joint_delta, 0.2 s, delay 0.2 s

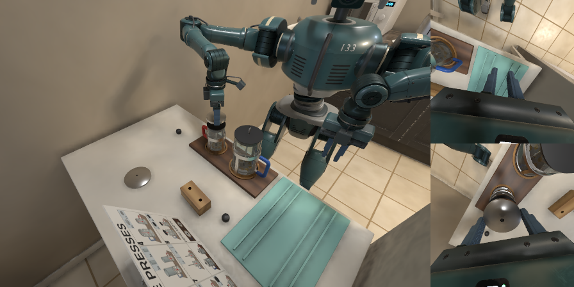R joints 106 67 -105 126 -85 87 -69, 357 -265 989, 0 -1 -100, 79 61 -1, 76. L joints 126 38 -124 126 -71 67 -107, 348 141 1000, -1 0 -100, 4 100 0, 22. Torso joints 405. Base. Camera 873 80 1424, -60 -41 -68, -56 83 0

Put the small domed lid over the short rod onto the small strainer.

R462499483500459466503495 B500500500
